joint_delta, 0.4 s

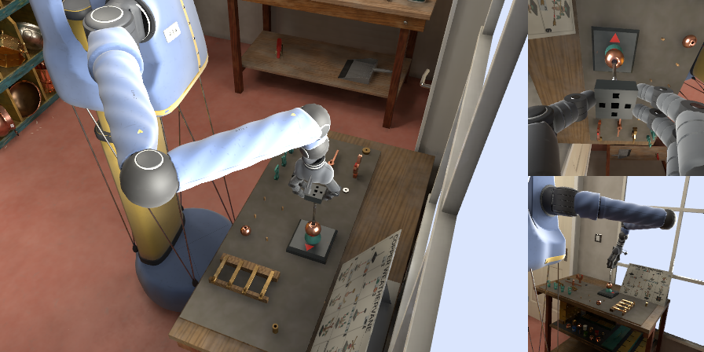R joints 88 56 -96 113 -71 4 -29, 677 -262 279, -2 26 -97, -100 6 3, 49, tips 0 -37 176, 15 34 178, -15 34 178. Torso joints 901. Base. Camera 887 -1278 1413, -24 65 -72, 95 32 -3

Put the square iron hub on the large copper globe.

R490501499498511492496485t500514497i500487497m500489498 B500500500
